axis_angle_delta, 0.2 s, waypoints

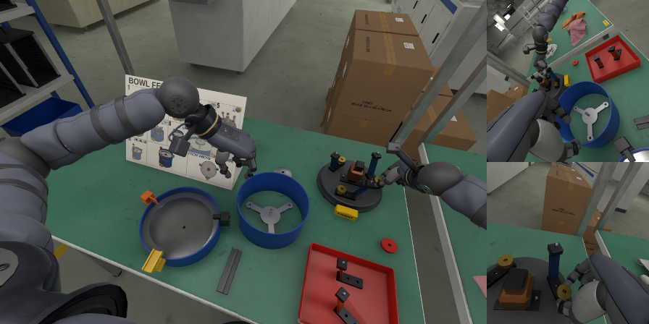R 662 -224 890, 13 31 -94, 93 -37 0, 10, tips 15 29 124, 16 63 125, 7 45 63, -10 43 56, -22 41 51. L 437 157 1020, 0 0 -100, -30 95 0, 17, tips 15 -24 124, 15 -69 125, 6 -43 74, -10 -40 66, -22 -39 59. Base. Head 20 48. Camera 124 27 1439, 63 23 -74, 34 -94 0

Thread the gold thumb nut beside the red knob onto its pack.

right position: 0.0 0.0 -0.1; rotation: 0.01 -0.03 -1.00 9.3; gripper: 0.0; thumb: 0.2 1.6 -0.5; index: 0.2 -1.5 -0.5; middle: 0.0 0.0 0.0; ring: 0.0 0.0 0.0; little: 0.0 0.0 0.1
left position: 0.0 0.0 0.0; thumb: 0.0 0.0 0.0; index: 0.0 0.0 0.0; middle: 0.0 0.0 -0.1; ring: 0.0 0.0 0.0; little: 0.0 0.0 0.0
base: 0.0 0.0 0.0
